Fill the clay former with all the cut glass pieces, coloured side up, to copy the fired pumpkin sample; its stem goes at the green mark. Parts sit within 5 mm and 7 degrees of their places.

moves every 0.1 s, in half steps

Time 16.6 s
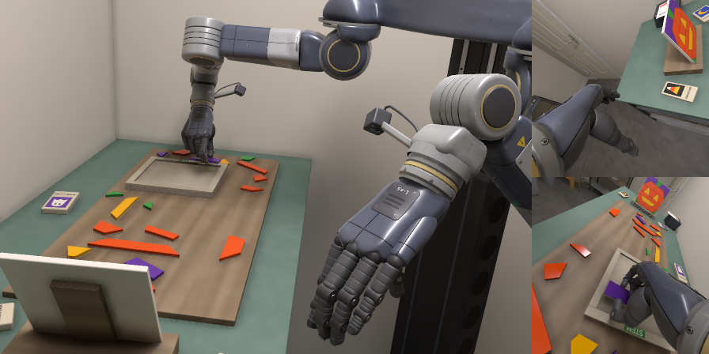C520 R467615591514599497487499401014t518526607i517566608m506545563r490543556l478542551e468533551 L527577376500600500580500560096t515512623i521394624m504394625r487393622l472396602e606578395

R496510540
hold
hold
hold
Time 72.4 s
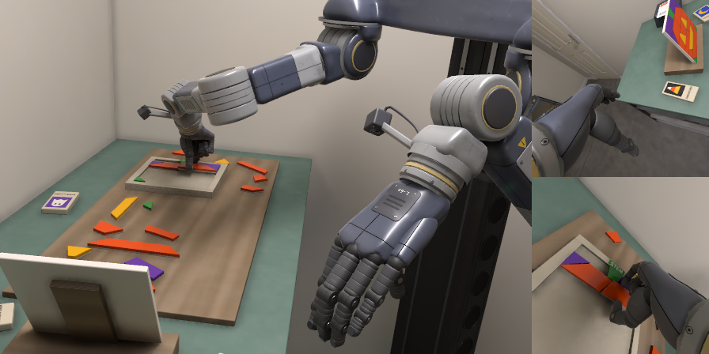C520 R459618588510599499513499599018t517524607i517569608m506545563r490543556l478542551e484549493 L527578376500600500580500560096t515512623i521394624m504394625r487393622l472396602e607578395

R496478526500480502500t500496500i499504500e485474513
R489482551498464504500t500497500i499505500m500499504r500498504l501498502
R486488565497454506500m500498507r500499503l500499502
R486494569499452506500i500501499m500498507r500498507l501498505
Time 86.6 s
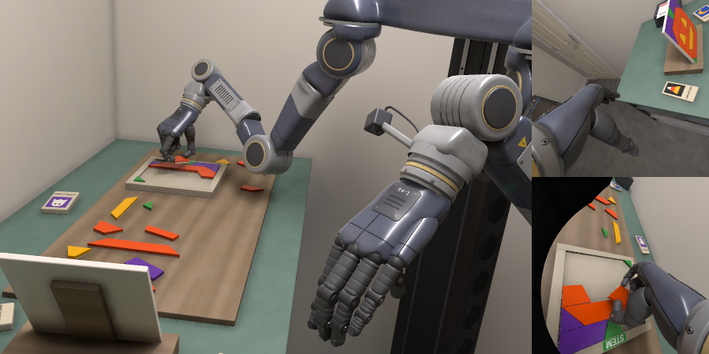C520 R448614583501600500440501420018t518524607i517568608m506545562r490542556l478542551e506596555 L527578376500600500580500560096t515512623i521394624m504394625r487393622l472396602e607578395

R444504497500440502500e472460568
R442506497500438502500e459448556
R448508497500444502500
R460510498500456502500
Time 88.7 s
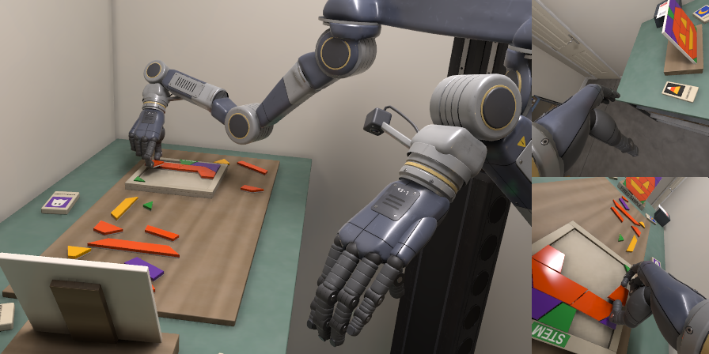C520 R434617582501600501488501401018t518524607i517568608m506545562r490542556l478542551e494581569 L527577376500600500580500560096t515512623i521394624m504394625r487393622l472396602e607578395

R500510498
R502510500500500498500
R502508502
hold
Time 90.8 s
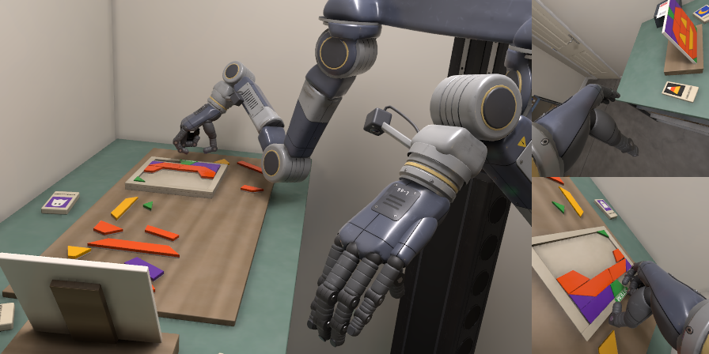C520 R460614600501600499402500478023t517520606i517573607m506543574r490540565l479538559e517601555 L527577376500600500580500560096t515512623i521394624m504394625r487393622l472396602e607577395

R551502535502566500500r500500502l500501501
R553504533502566500500
R553506533500566500500
R551506533500566498500
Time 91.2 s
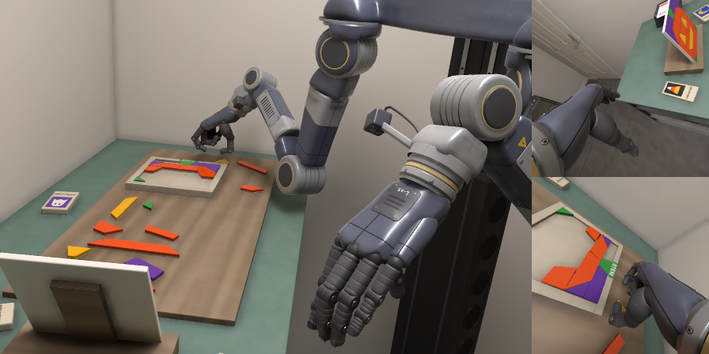C520 R471615607500600499404500528023t517520606i517573607m506543574r490540566l478539559e525604548 L527578376500600500580500560096t515512623i521394624m504394625r487393622l472396602e607577395

R549508533502564498500
R542514528502554500500
R530518519502540500500
R517512510500522500500
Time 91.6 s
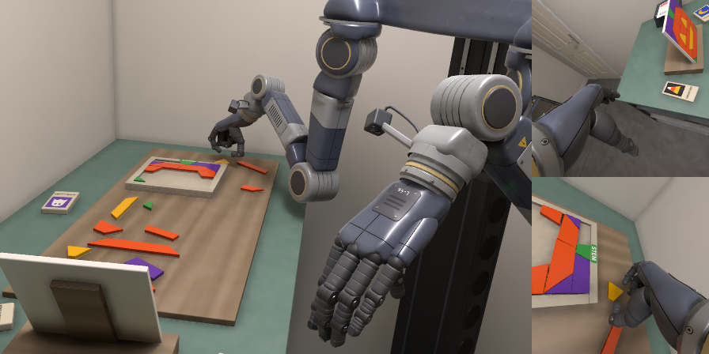C520 R479618612500600500420500561023t517520606i517573607m506543574r490540566l478539559e532606542 L527578376500600500580500560096t515512623i521394624m504394625r487393622l472396602e607577395

R508504505500506500500
R502500502
hold
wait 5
R500502502
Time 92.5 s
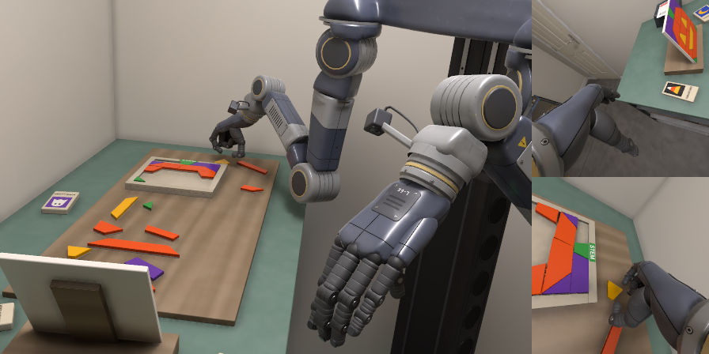C520 R479618612500600500421500561023t517520606i517573607m506543574r490540566l478539559e533606542 L527578376500600500580500560096t515512623i521394624m504394625r487393622l472396602e607577395

hold
hold
hold
R492512497
R484524497500502500500
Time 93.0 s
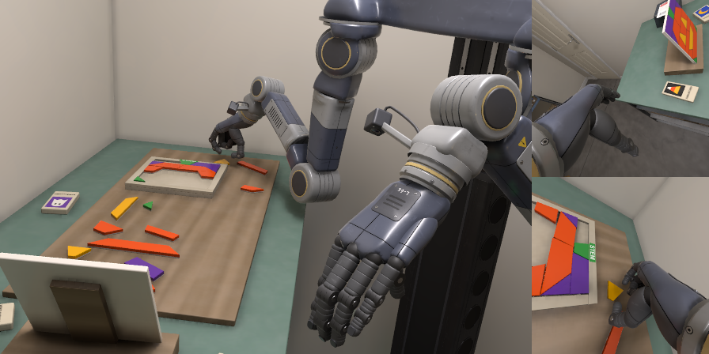C520 R479618613500600500421500561023t517520606i517573607m506543574r490540566l478539559e533606541 L527578376500600500580500560096t515512623i521394624m504394625r487393622l472396602e607577395

R486526497
R494520499
R500512500
hold
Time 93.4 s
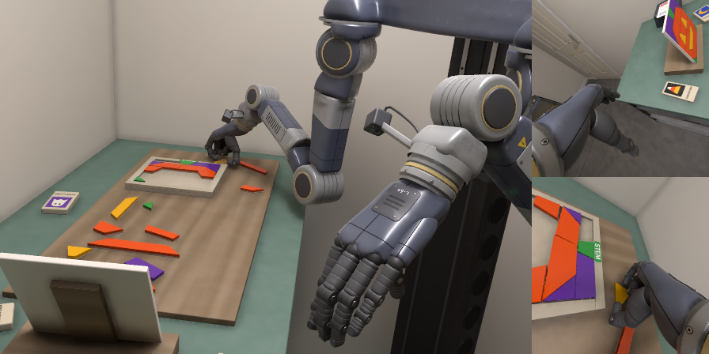C520 R476624612500600500421500562023t517520606i517573607m506543574r490540566l478539559e535607540 L527578376500600500580500560096t515512623i521394624m504394625r487393622l472396602e607577395

hold
hold
Rt500505500i500495500
hold
hold
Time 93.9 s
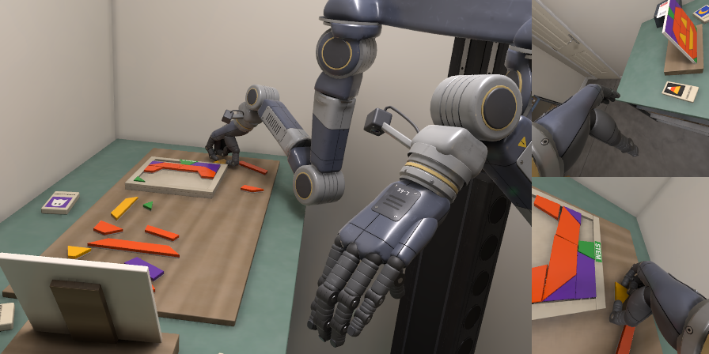C520 R476624612500600500421500562018t517524606i517569607m506543574r490540566l478539559e535607540 L527578376500600500580500560096t515512623i521394624m504394625r487393622l472396602e607577395

Ri500495500
Rt500499500i500499500
Rt500502499i501496499m500500498r500500498l501500498
Rt500505498i501495497m500500497r500500497
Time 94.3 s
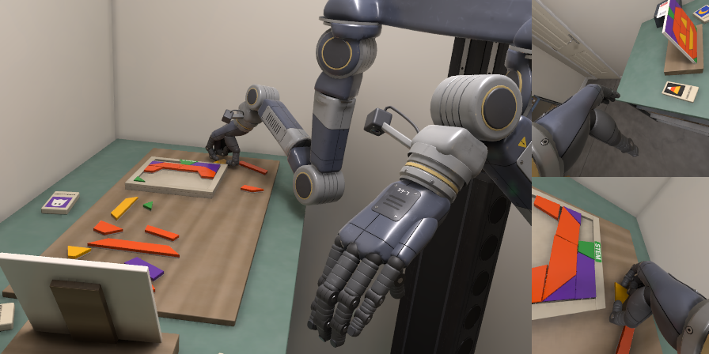C520 R476624612500600500421500562018t517523606i517568608m506543573r490541565l479539559e535607540 L527578376500600500580500560096t515512623i521394624m504394625r487393622l472396602e607577395

Ri501495498m500500497l501500497
R500498502t501507498i501493498m500500497r500500497
R500492502m500500497r500500497l501500497
R502482500m500500497
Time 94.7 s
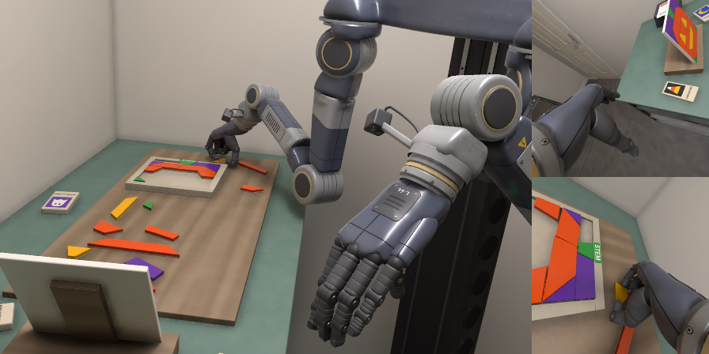C520 R476623612500600500421500562017t517524607i517568608m507543569r490540562l479539555e534606540 L527578376500600500580500560096t515512623i521394624m504394625r487393622l472396602e607577395

R502470500m500500497r500500497l500500498
R496464496500488500500i501493497m500500497l500500498
R483466486500470500500
R472472477500452500500m500500497r500501497l500501498
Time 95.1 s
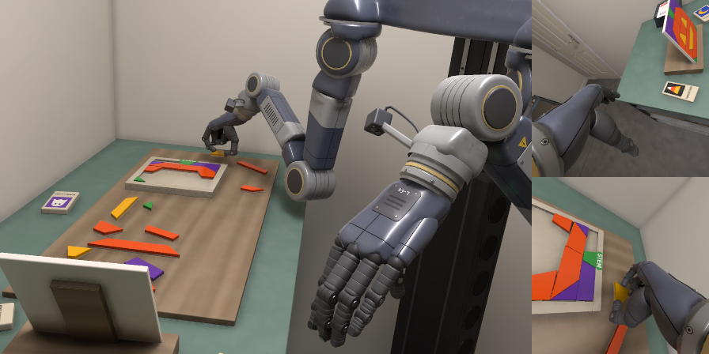C520 R473615609500600500413500549017t518524607i517568608m507543566r490540559l479539553e530606543 L527578376500600500580500560096t515512623i521394624m504394625r487393622l472396602e607577395

R467482471498440500500
R463488468498434500500
R463492468500432500500t499506497m500501499r500501499l500501499
R463492466500432500500
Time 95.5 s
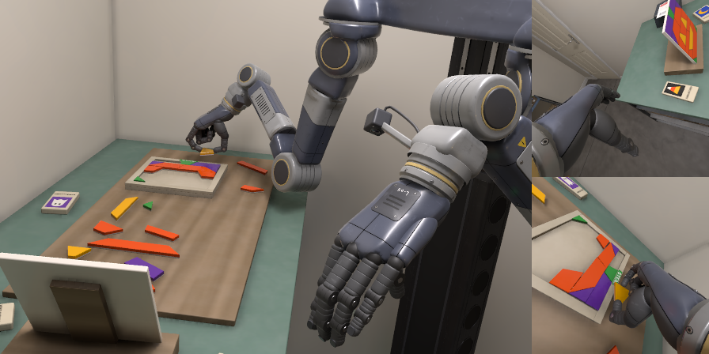C520 R465613602501600501400501501017t517524607i517568608m507544564r490541557l478541552e523604549 L527578376500600500580500560096t515512623i521394624m504394625r487393622l472396602e607577395

R463494466500434500500
R463496468498434502500t500506498m500501499r499501499l500501499
R463498466498432502500
R463500466500432500500
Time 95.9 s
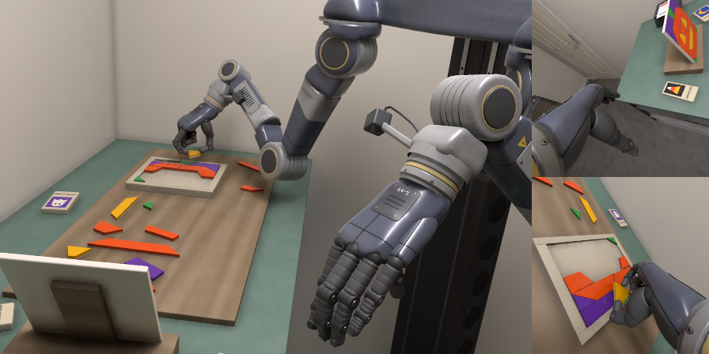C520 R456613594500600500412500452018t517524607i517568608m506545563r490542556l478542551e515600556 L527578376500600500580500560096t515512623i521394624m504394625r487393622l472396602e607578395

R463500466500434500500
R463500466500434500500
R463502466500434502500e472474538
R463504466498434502500e485472551
